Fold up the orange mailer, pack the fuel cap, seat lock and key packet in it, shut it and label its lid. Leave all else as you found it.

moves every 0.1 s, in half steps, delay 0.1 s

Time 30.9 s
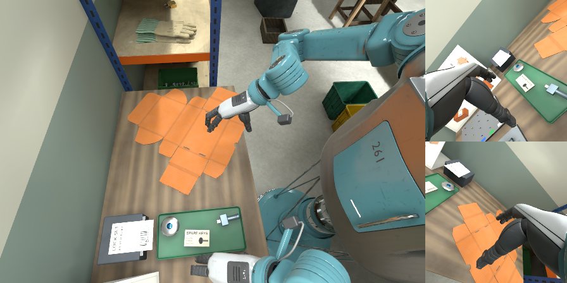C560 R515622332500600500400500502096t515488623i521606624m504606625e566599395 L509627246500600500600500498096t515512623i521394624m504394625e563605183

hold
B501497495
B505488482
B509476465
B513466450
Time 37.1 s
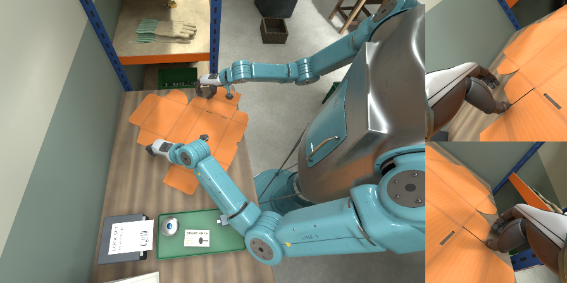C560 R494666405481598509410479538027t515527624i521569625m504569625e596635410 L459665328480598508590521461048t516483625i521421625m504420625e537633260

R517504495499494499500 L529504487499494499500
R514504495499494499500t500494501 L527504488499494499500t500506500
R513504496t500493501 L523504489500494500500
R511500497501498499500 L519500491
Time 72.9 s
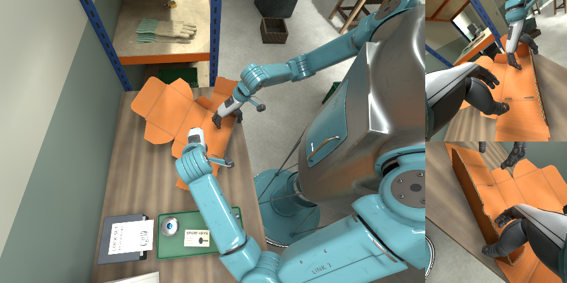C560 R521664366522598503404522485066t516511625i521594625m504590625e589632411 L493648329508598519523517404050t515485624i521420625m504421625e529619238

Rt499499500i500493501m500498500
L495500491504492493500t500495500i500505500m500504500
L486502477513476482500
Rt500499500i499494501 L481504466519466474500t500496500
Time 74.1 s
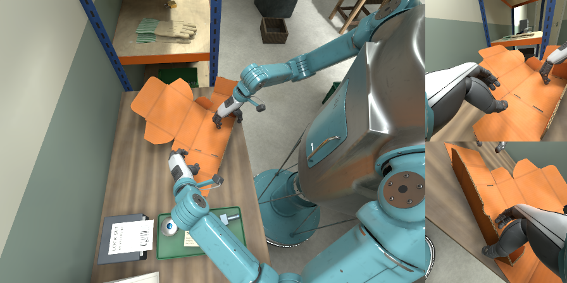C560 R521664366522598503404522485065t515510625i521594625m504586625e589632411 L484650318525580555574521436039t515480624i521426625m504425625e543624228

L453542509519462471500
L454540510521464472500
L457538510519464474500
L468534516515470478500
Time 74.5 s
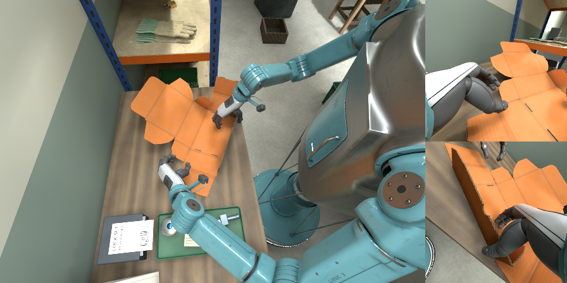C560 R521664366522598503404522485065t515510625i521594625m504586625e589632411 L475658320522564573592511463040t515480624i521426625m504426625e545630235

L485526528509480486500
L500520538504490493500
L510516546501496499500
L523504533
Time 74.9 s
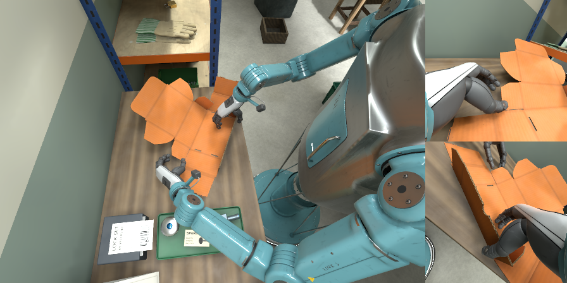C560 R521664366522598503404522485065t515510625i521594625m504586625e589632411 L469664326516553583598500481040t515480624i521426625m504426625e546633242

L535484508500498500500
L546472487501498501500
L550472483500496503500
L555484489500496503500
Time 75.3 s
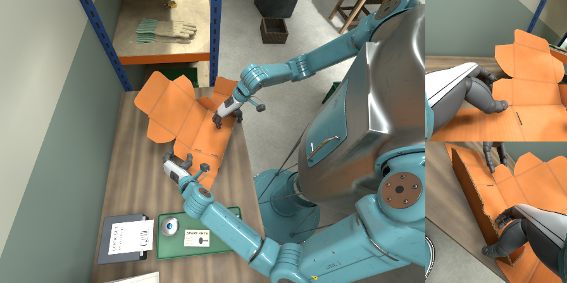C560 R521664366522598503404522485065t515510625i521594625m504586625e589632411 L475663329515553584598500483040t515480624i521426625m504426625e551635241

L561496497500496503500
L562502510501496504500
L556502524501494504500
L543500539501494504500i499503500
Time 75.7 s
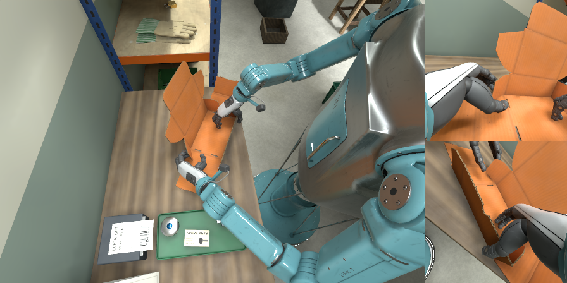C560 R521664366522598503404522485065t515510625i521594625m504586625e589632411 L486660327510553584599503486041t515480624i521424625m504426625e563638238

L528496553501492504500
L511498561501492504500i500504500
L497504564500494506500
L484514559500494506500e490510554
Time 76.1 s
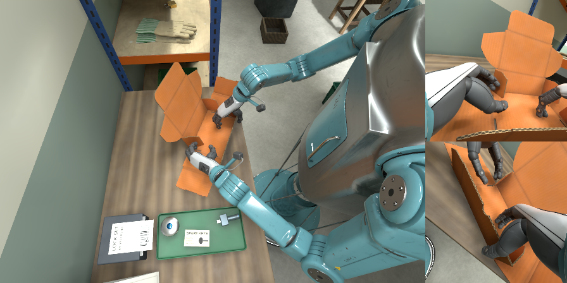C560 R521664366522598503404522485065t515510625i521594625m504586625e589632411 L494659337503553585599507492040t515480624i520426625m504426625e573643249

L479524553500494506500e474504536
L481524538500494503500i500499500e475500523
L488514520i500498500
L503502497500500500500
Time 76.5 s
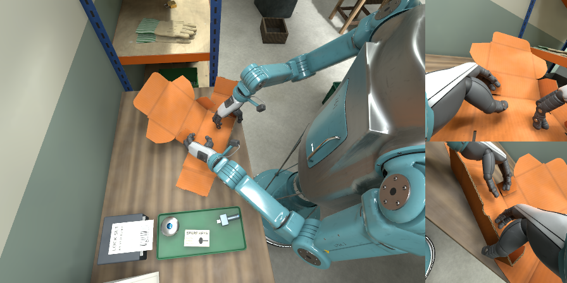C560 R521664366522598503404522485065t516510625i521594625m504586625e589632411 L491662347498553585599510496039t515480624i521428625m504427625e570644258

L515488472500504497500m500498501
L520480451502506496500e508492445
L516484438500508494500e500486431
L505492429497510494500
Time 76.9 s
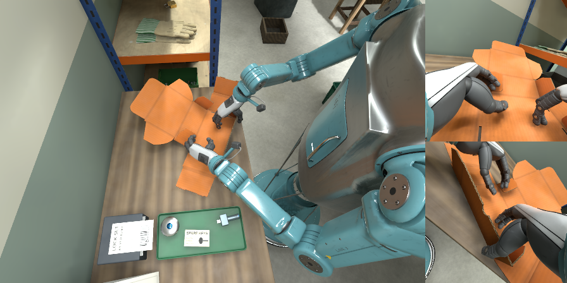C560 R521664366522598503404522485066t516510625i521594625m504586625e589632411 L492661345500553585599509495040t515480624i521426625m504426625e570643252

L489500419494510494500
L477504412489510494500
L471508409486512494500
L488508418487510495500
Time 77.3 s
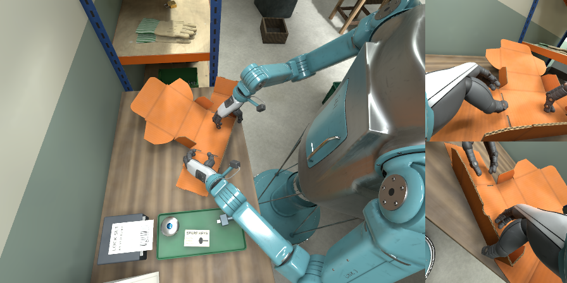C560 R521664366522598503404522485066t516510625i521594625m504586625e589632411 L492660326508556582599504487040t515480624i521426625m504425626e565636233

L526506434492506497500
L561506456
L573506478
L559508504
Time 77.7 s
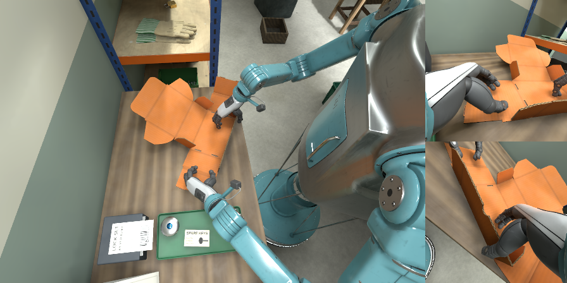C560 R521664366522598503404522485065t516510625i521594625m504586625e589632411 L495661313514561578598500482040t515480624i521426625m504425626e565626219

L536510535
L503508547
L469502537
L453500528
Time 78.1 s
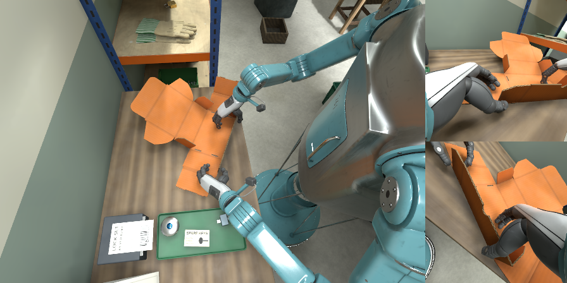C560 R521664366522598503404522485066t516510625i521594625m504586625e589632411 L505663317514561578598501482040t515480624i521426625m504425626e572630222

L451500533
Rt500493500i500497501m500505500 L461500546
L475498555t500498500
Rm500505500 L490500559499506499500
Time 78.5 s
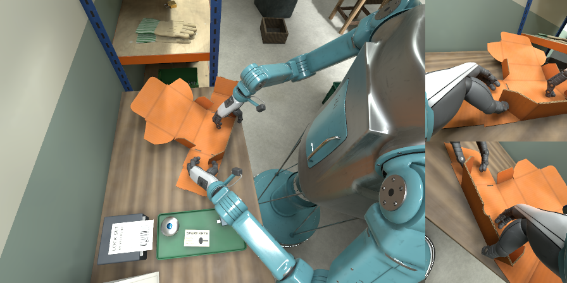C560 R521664366522598503404522485066t516510625i521594625m504586625e589632411 L496663322514561578598500482042t515483624i521426625m504425626e564634230

Rt500496500 L504500560499514499500t500497500
L517502556500518500500t501497500
Ri500496501 L531502550500522500500
Rm500501500 L541504541500524500500
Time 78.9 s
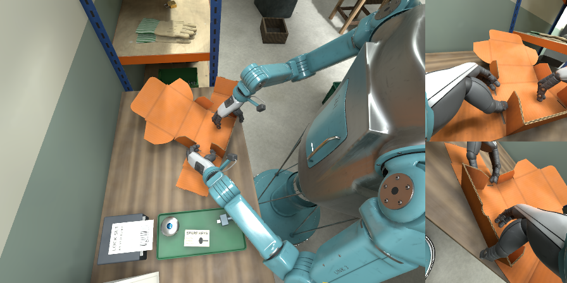C560 R521664366522598503404522485076t515502625i521594625m504591625e589632411 L496663336521562576597500474040t514480624i521426625m504425626e558636238

Ri500495500 L549504528500522500500t501500500
Ri499494500 L542504515500516500500t501501500
L524502508t501502500
Rt499501499i499494501 L496492498500498500500
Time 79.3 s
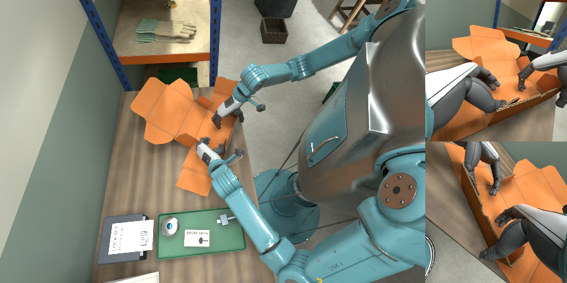C560 R521664366522598503404522485077t516501625i521594625m504591625e589632411 L504663342531562572592500461038t515478624i521426625m504425626e555636239

L473476489500488500500t501504500
Rt499502500i499494502m500502501 L467456479500478500500
L478440474500474500500t501503500
Ri500494501m500503500 L483436464500476500500
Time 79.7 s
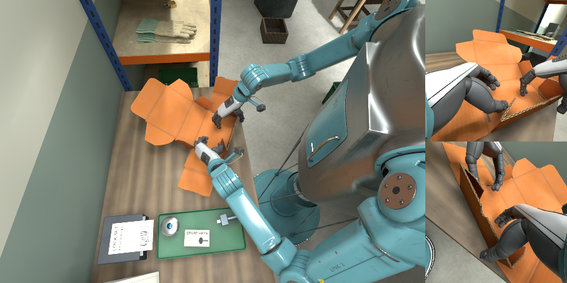C560 R521664366522598503404522485075t515501624i521593625m504591625e589632411 L502658340527562574594500466040t515480624i521426625m504425626e557636238

Rm500503500 L476442454501484499500
L460462444503498497500
Ri499493501 L442482433504514499500t499499500
L427496426504524499500
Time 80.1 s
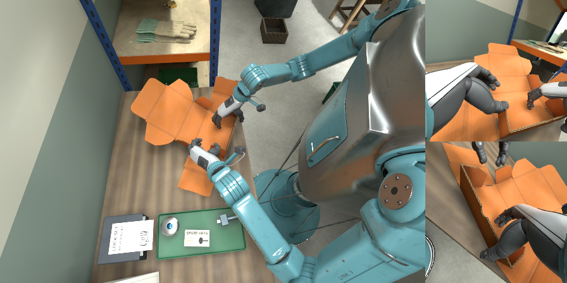C560 R521664366522598503404522485075t515502624i521593625m504591625e589632411 L497647331519561577597499477042t516482624i521426625m504425626e558634233

Rt500501500 L420498422506526497500e435436454
L436496439506518497500e458462482
L468496472504510499500
Ri500493500
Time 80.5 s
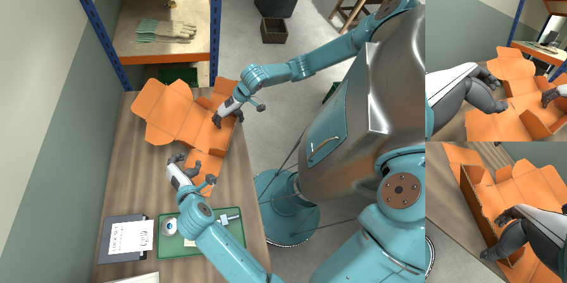C560 R521664366522598503404522485075t515502624i521592626m504592625e589632411 L483646315532558575592500462041t515481624i521426625m504425626e545622223

hold
hold
Rm500503501
hold
hold
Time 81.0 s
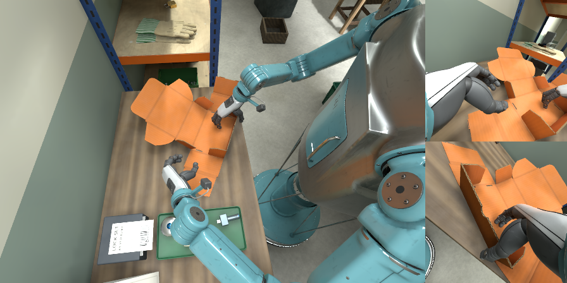C560 R521664366522598503404522485074t515502624i521591625m504592625e589632411 L482646314533557575592500460041t515481624i521426625m504425626e545622223

L501500501
Ri500500501
Ri500502501
Ri500503500
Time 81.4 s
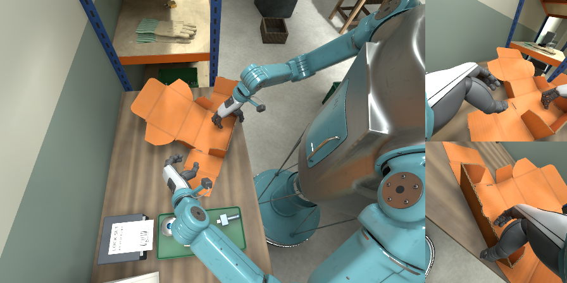C560 R521664366522597504404522485072t515502624i521586626m505592624e589632410 L482645315533557575592500460041t515481624i521426625m504425626e545622223

Rt500500501i500504500
Ri500505500m499501502
Rt500499500i500506499 Lt500506501i500491500m500497500
Ri500507499 Lt499524500i500472496m500482498
Ri501507499 Lt499541493i500458490m500466494
Ri501506499 Lt500544486i500454482m500452485
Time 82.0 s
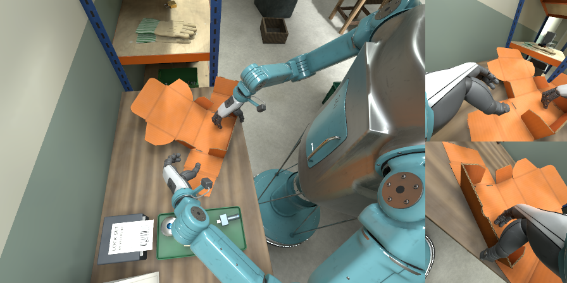C560 R521664366522597504404522485075t515501624i521590626m504593625e589632411 L482645315533557575592500460066t515493625i521409624m504416625e545622223

Rt501501500m499501502 Lt500533484
Ri500505499 Lt500519486
Rm499500502 Lt501508493m500490494
Lt501504496
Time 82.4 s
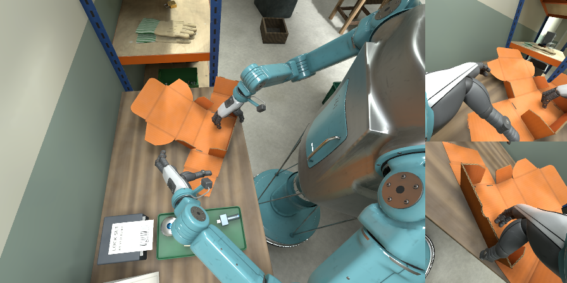C560 R521664366522597504404522485076t516502624i521593625m504592625e589632411 L482645315533557575592500460096t515534609i521371608m504374611e545622223

L496506501t501498502i500503502m500501501
Ri500501500 L483528511500504494500t500497501i500501501m500502501
L470552523500508489500t500492505i500505503m500505502
Rt500501500i500500501 L464562532500510486500t500499501i500500501m500501500
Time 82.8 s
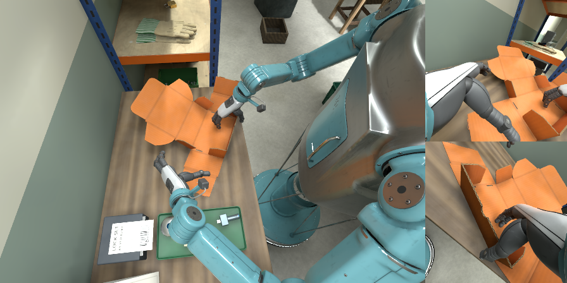C560 R521664366522598504404522485077t516502624i521594625m504592625e589632411 L480649316536556575591497458096t516534609i521372609m504373611e544623225

Ri500499501 L469558535500510486500t500496503i500503502m500502501
Rt499501500 L488542539499510487500t500491506i500507504m500504502
Rt499500500i500499500 L502526545499508490500t500501500i500501501m500499500
Ri500499500 L511514550497506491500t500497502i500503502m500501501
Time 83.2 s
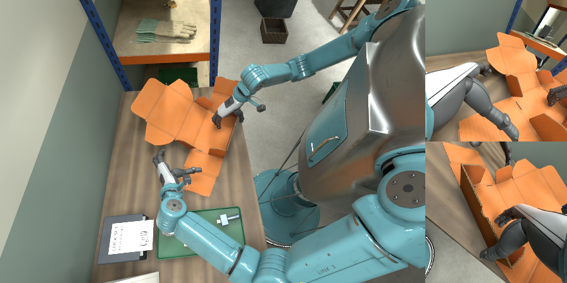C560 R521664366522598504404522484076t516502624i521594626m504592626e589632411 L476659322546552572587490452096t516529612i521376611m504375612e537626239

Ri500498500 L517510553496504493500t500507496i500496498m500497500
L521508554496504493500m500499500
L523504553497504491500
Ri500497500m500501501 L529498530497502491500i501498499
